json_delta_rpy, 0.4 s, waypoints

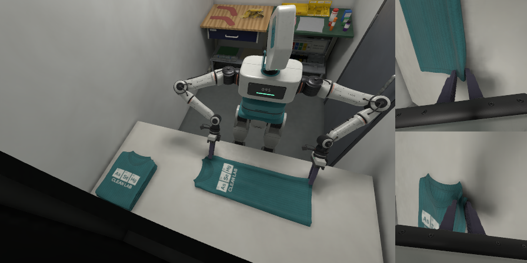R 445 -258 31, 57 0 -82, -82 1 -57, 23. L 449 358 30, 58 0 -82, -82 0 -58, 23. Base. Camera 1039 -7 1218, -52 -28 -81, -33 94 -11

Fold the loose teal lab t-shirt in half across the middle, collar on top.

{"right": {"position": {"x": -25.8, "y": -0.5, "z": 17.3}, "rotation": {"roll": 0.1, "pitch": 10.5, "yaw": 0.0}}, "left": {"position": {"x": -26.1, "y": 0.2, "z": 17.4}, "rotation": {"roll": 0.1, "pitch": 10.6, "yaw": 0.1}}, "base": {"forward": 0.1, "left": 0.0, "turn_left": 0.0}}
